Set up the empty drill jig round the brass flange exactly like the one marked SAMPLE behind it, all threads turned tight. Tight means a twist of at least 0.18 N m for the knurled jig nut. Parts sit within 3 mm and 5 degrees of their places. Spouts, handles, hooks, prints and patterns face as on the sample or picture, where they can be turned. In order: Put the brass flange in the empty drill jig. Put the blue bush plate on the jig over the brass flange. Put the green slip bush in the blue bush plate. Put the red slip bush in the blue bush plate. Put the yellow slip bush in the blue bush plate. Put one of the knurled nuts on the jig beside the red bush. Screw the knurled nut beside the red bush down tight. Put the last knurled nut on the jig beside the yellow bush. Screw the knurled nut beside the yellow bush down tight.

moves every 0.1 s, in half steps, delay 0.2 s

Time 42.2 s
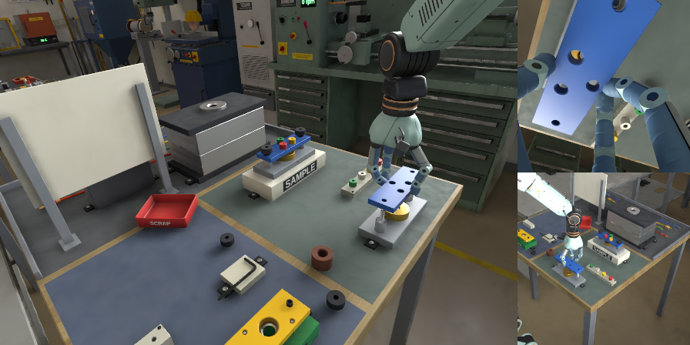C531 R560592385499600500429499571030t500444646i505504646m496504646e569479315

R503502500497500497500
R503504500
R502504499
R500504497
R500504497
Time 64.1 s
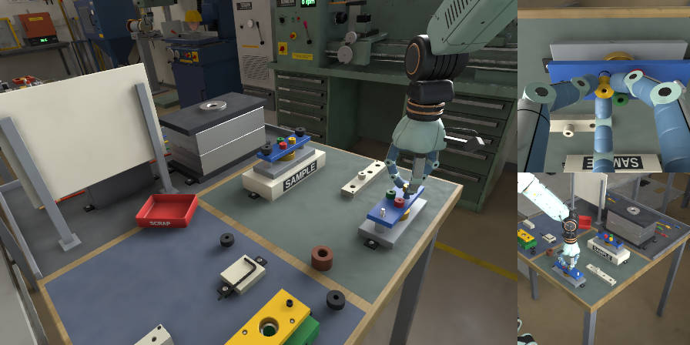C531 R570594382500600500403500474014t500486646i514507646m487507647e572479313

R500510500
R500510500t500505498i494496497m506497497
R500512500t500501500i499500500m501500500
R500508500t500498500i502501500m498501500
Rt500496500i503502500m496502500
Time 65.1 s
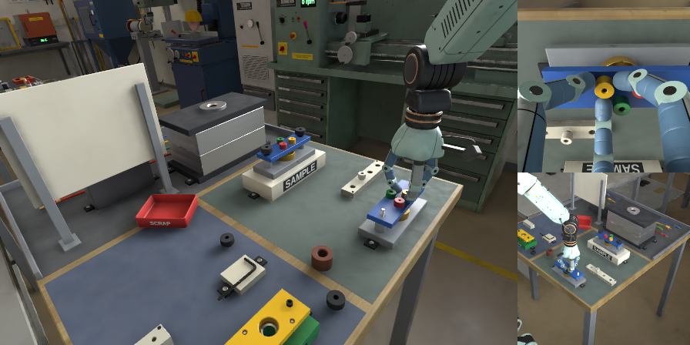C531 R570597382500600500403500474023t500481647i517510647m483510647e571479315

R496470495500498500500
R487468488500496500500i503502500m497502500
R473470471500494500500
R454476452500490500500
R441482437500488500500
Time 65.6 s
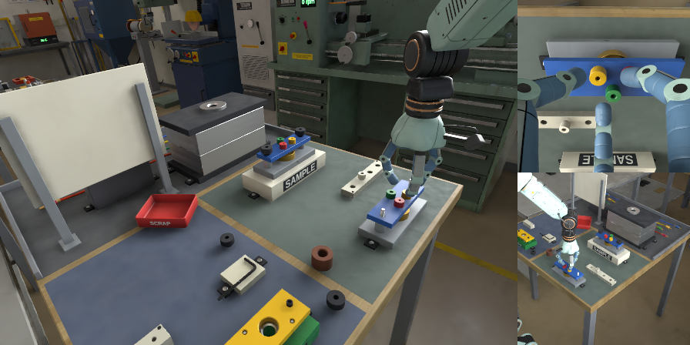C531 R567590379500600500404500471039t500472647i524514647m476514647e571477308

R435488429499488498500
R432494426497486500500
R431496425498486501500
R432498426498488501500
R431502427498488501500
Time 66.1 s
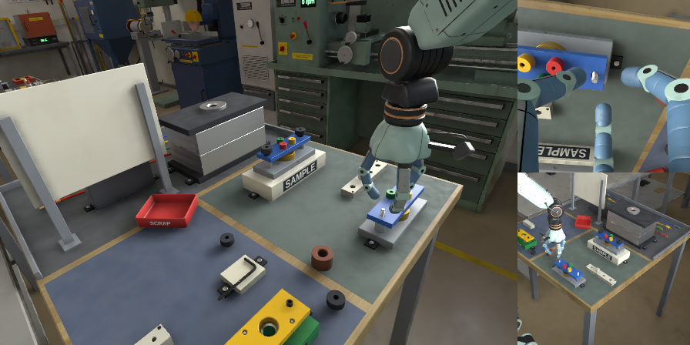C531 R552587362501600500408501461040t500472647i524514647m476514647e572474296

R431506427498486501500
R432512426498488501500
R434520428498492501500
R435532432498496501500
R445546441
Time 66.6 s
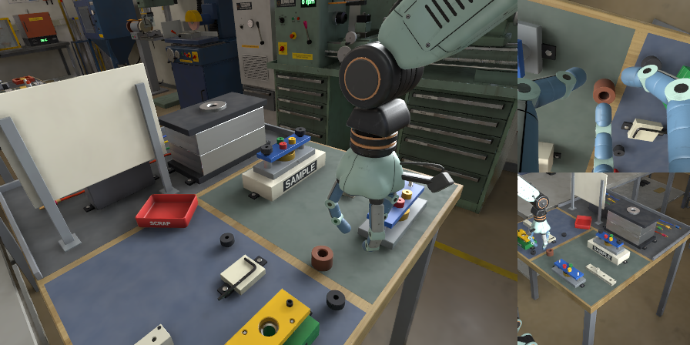C531 R531589340501600501413501450040t500472647i524514647m476514647e576472290

R458556457
R475552474
R490542488
R496526495
hold
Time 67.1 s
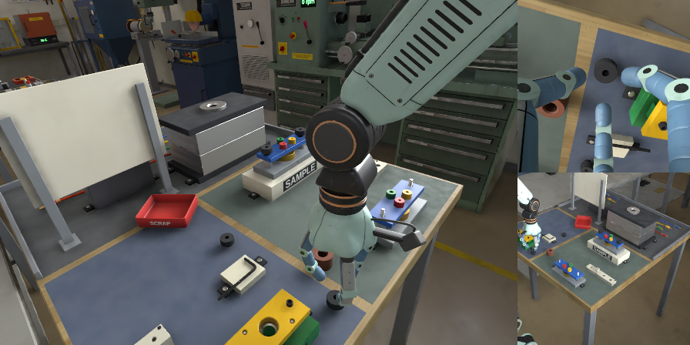C531 R522602330500600500413500450040t500472647i524514647m476514647e568474297

hold
hold
R501514502
R503528503t500506500i496498500m505497500
R501532502
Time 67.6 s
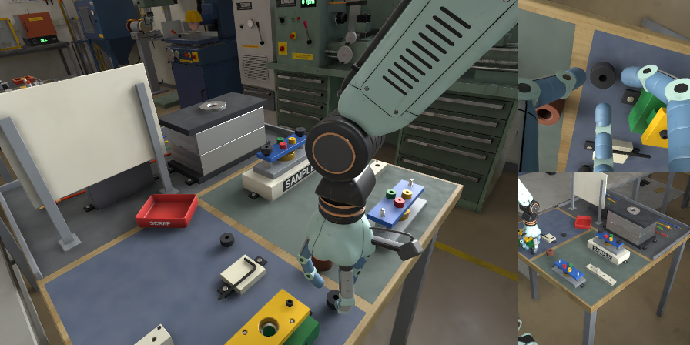C531 R521605330500600500413500450040t500472647i524514647m476514647e566475298

R500526500i496498500
R500516500t500506500i496498500m505497500
Rt500505500i496498500m505497500
R500500500t500506500i496498500m505497500
Rt500503498i496497498m504498498
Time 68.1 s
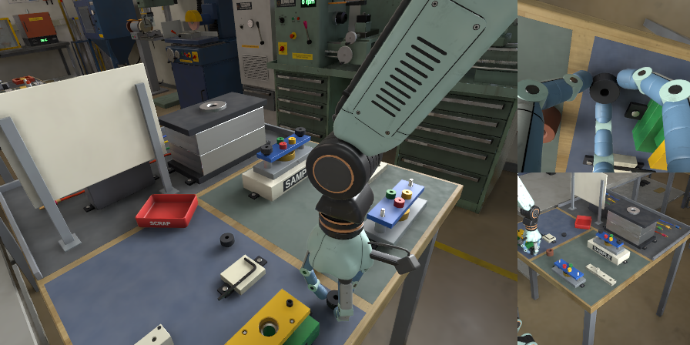C531 R522610330500600500413500450026t500480647i520511647m482510647e562476301

Rt500509495i489493494m511493493
Rt500514493i482489490m518489489
Rt500515492i481489489m519489488
Rt500515493m519490490
R500496500500498500500i482490490
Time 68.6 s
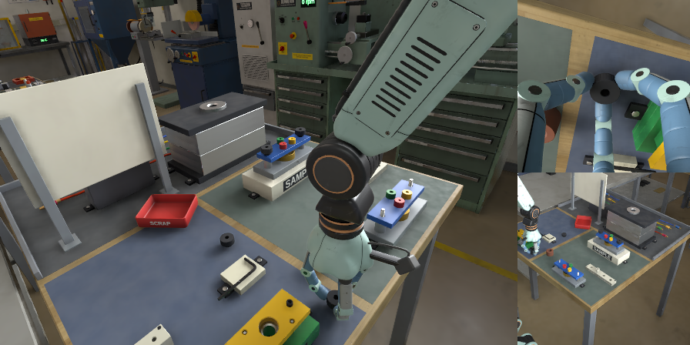C531 R522610330500600500413500450023t500481646i518510646m483509646e562476301

R500482500500494500500m518490490
R500466503500490500500t500512494i485491492m516491491
R506450508500478500500t500510496i488492494m513493494
R513440515500468500500i487492494m514492493
R522442526500464500500t500512494i485491492m516491491
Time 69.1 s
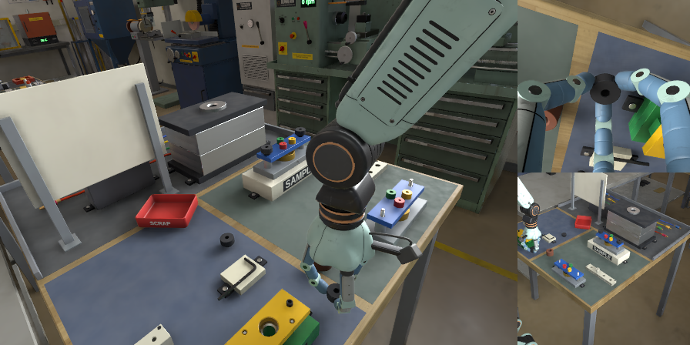C531 R522603331500600500419500442023t500482646i518511646m483510646e567475297

R527452535500462500500t500514493i483490491m518490490
R533464545500462500500t500515493i482489490m519490489
R538476549500464500500
R541484552500464500500
R541490552500462500500
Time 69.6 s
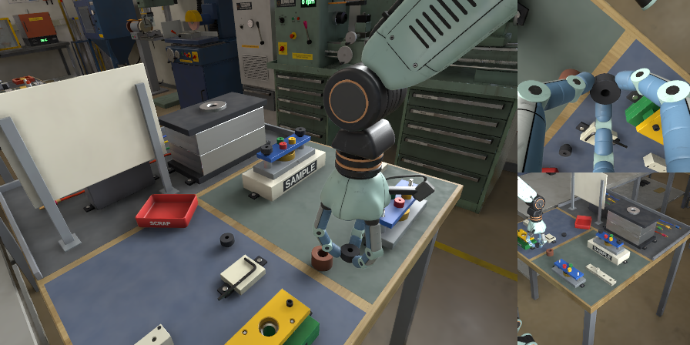C531 R530591341499600500444499417023t500482646i518511646m483510646e574473291

R541494552502462499500
R544498552502462499500
R544500555502462499500
R542502553502466499500
R544502555500476500500
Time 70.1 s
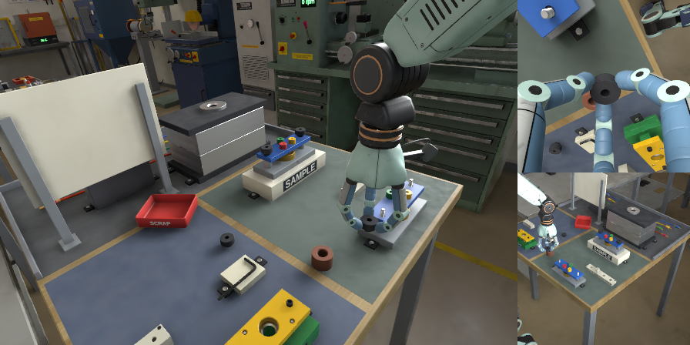C531 R542590355500600500476500403023t500482646i518511646m483510646e572473295

R544502555
R536502546502496499500
R525502529
R512502514
hold
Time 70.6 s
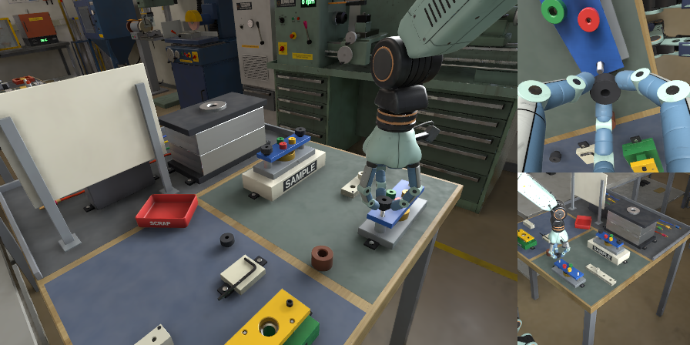C531 R552591368500600500488499401023t500482646i518511646m483510646e570475302

hold
hold
hold
R498504501
R498508501
R500510500
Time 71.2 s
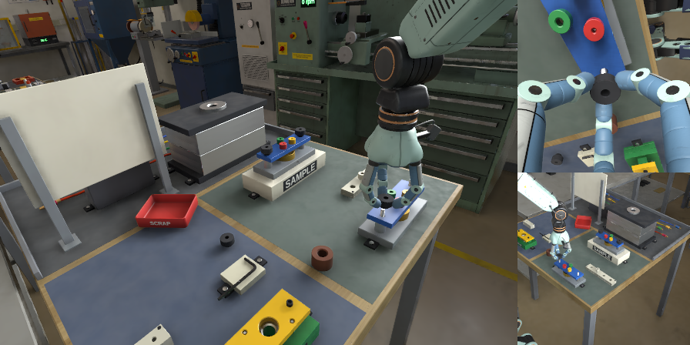C531 R553591369500600500488500401023t500482646i518511646m483510646e570475303

R500508500
R500508500
R500508500
R500510500
R500510500
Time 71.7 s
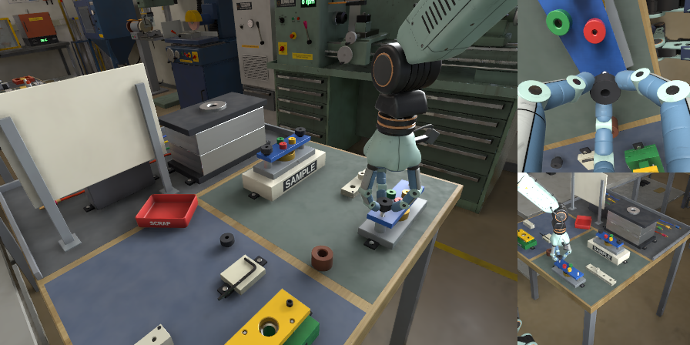C531 R552594369500600500488500401023t500482646i518511646m483510646e569476304

R500508500
R500508500
R500508500
R500500500
hold
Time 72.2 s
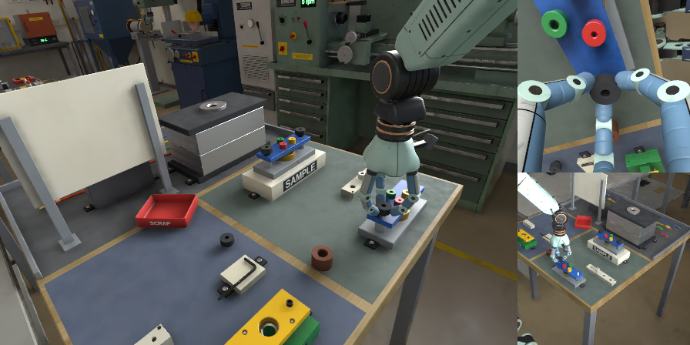C531 R552596369500600500488500401023t500482646i518511646m483510646e569476306

hold
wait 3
R503500500500548500500
R503500500500594500500
R502500499500610500500
R502500499500608500500
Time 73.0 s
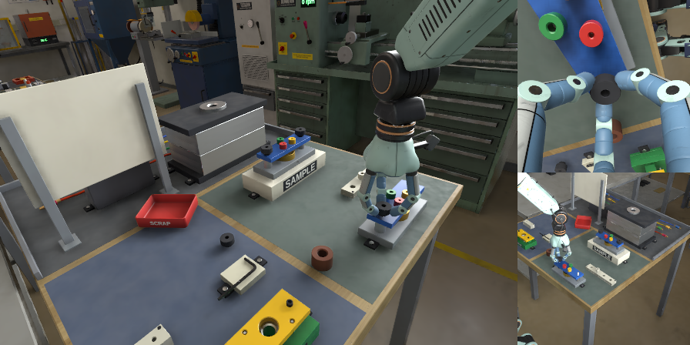C531 R552596369500600500464500407023t500482646i518511646m483510646e569476305

R502500499500608500500
R502500499499610498500t500511495i486492493m514492493
R502500499499612498500t500504499i495497498m505497498
R500500497500612500500t500499500i501500500m499500500
R500500497500612500500t500497500i503501500m497501500
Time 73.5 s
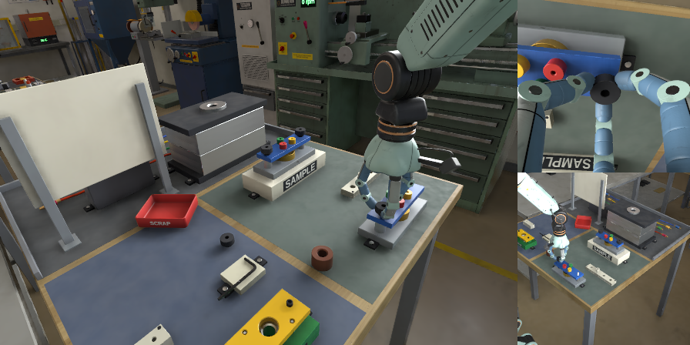C531 R553596369500600500401500483023t500482646i518511646m483510646e569476305

R499502498500604500500t500495500i504502500m496502500
R500502500500564500500t500490500i507504500m494504500
R500500500500522500500t500492500i505503500m494504500
Rt500495500i503502500m496502500
Rt500499500
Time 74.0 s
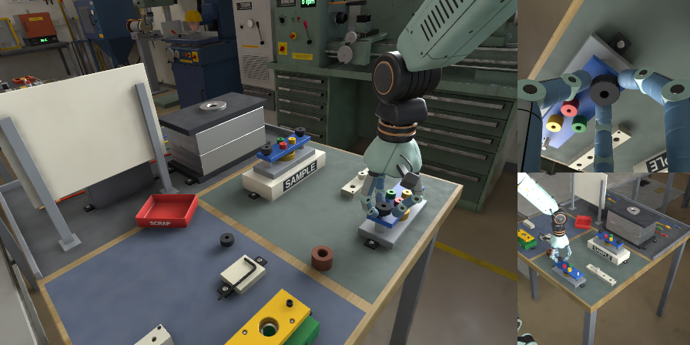C531 R553596368500600500420500560037t500474647i523514646m478513647e569476305

R496500501
R473496499
R452494499
R450496509
R460498524
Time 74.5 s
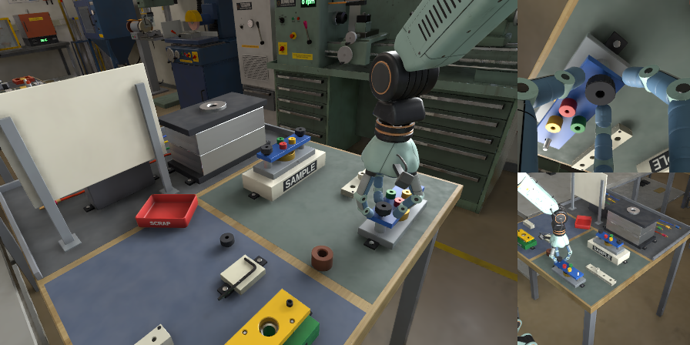C531 R549595368500600500420500560042t500470647i525515646m475514647e568476305

R478500539t500504499
R500500550t500505498
R527500545t500502499
R542500525
R544500499t500498501
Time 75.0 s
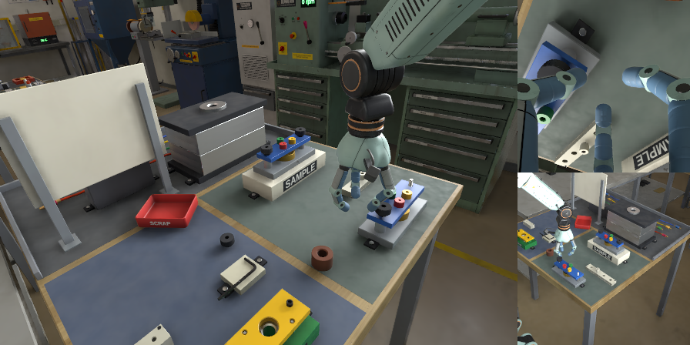C531 R543595376500600500421500561040t500474646i525515646m475514647e566479312

R537502479
R519502463t500496502
R498500454t500496502
R474500457t500497501
R460502474
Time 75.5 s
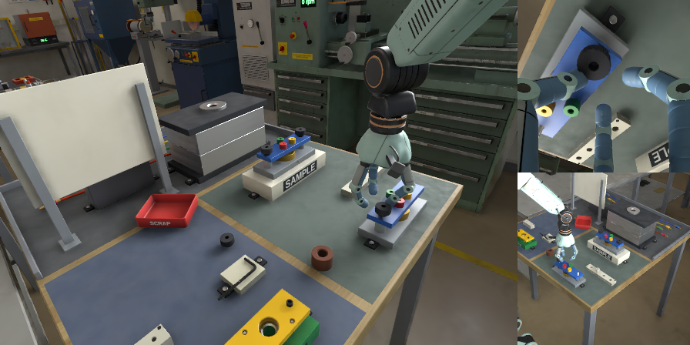C531 R552595373500600500420500560042t500471647i525515646m475514647e569477307

R456502501t500502499
R461502522t500503499
R478502539t500505499
R500500550t500506499
R527500545t500503499
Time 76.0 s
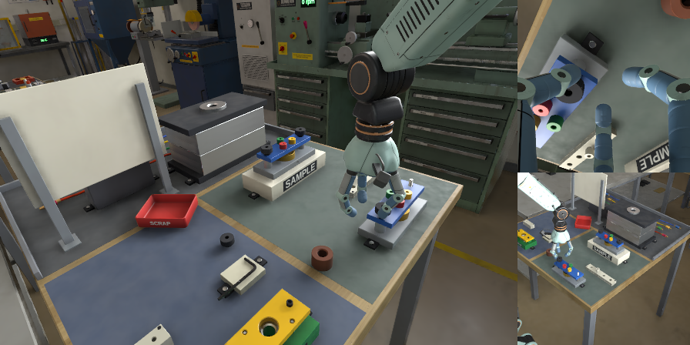C531 R543595370500600500420500561045t500466648i525515646m475514647e567477308

R542500525
R543500498t500498500
R536502477t500497501
R519502463
R498500454t500495502
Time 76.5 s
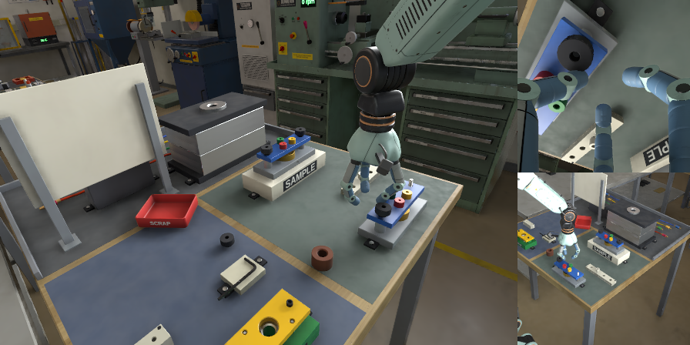C531 R550595377500600500420500560039t500476645i525515646m475514647e568478311

R474502457t500497501
R460502474
R456502501t500502499
R461502522t500504499
R478500539
